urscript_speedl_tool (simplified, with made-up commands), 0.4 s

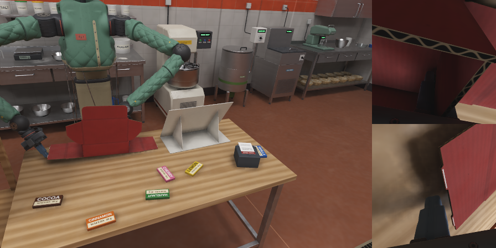R -713 818 1060, 58 79 -20, 81 -52 28, 0. L -303 812 1193, 7 93 -37, 94 7 34, 3. Base. Camera 841, 3 48 88, 100 -6 0

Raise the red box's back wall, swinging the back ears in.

right: speedl(in_tool([0.000, 0.000, 0.001, 0.00, 0.00, 0.00]), a=5)
right: rq_move(255)
left: speedl(in_tool([0.000, 0.001, 0.006, 0.00, 0.00, 0.00]), a=5)
left: rq_move(255)
set_base([0.000, 0.000, 0.002])
